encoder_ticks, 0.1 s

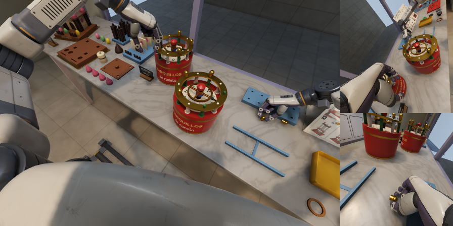R joints 81 52 -105 62 141 -69 -67, 546 -325 16, -34 15 -93, 40 92 0, 5, tips 15 32 124, 15 62 125, 6 44 71, -10 40 63, -21 40 56. L joints 85 55 -63 96 104 -78 -23, 547 217 272, 0 0 -100, -42 91 0, 37, tips 15 -21 124, 24 -73 126, 6 -73 125, -10 -40 66, -21 -39 59. Torso joints 634. Camera 118 18 552, 53 14 -84, 26 -97 0
2965,2645,853,2754,3653,1260,1282,5,15,32,124,15,62,125,6,44,71,-10,40,63,-21,40,56,3013,2677,1327,3145,3236,1155,1786,37,15,-21,124,24,-73,126,6,-73,125,-10,-40,66,-21,-39,59,634

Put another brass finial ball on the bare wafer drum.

2998,2667,861,2799,3631,1252,1309,0,16,43,121,17,52,122,6,44,68,-10,40,61,-21,40,54,3013,2679,1327,3147,3236,1156,1786,37,15,-21,124,24,-72,126,6,-73,125,-10,-40,66,-21,-39,59,634
